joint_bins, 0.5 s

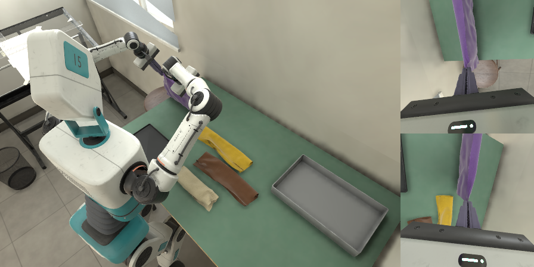R joints 122 10 -112 82 -82 76 -10, 574 -44 205, 42 -9 -90, 88 -19 43, 3. L joints 109 41 -97 79 92 -75 -64, 638 239 206, 42 -10 -90, -88 19 -43, 2. Torso joints 273. Base. Camera -154 -631 1025, 50 41 -76, 56 -82 -7

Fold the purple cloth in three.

123 131 131 148 136 129 143 7 128 142 120 153 132 120 138 6 129 128 128 128
